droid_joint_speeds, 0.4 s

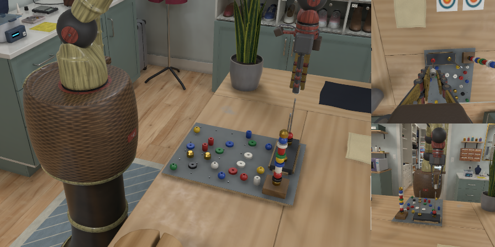R joints -11 36 15 68 0 62 12, 732 143 264, -1 0 -100, -1 -100 0, 18. Torso joints 378. Base. Camera 800 -1042 833, -30 79 -53, 94 35 0

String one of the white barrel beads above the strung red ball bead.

[0.00, 0.03, 0.04, 0.01, 0.00, -0.08, 0.00, 0.93, 0.000, 0.000, 0.000, 0.000]
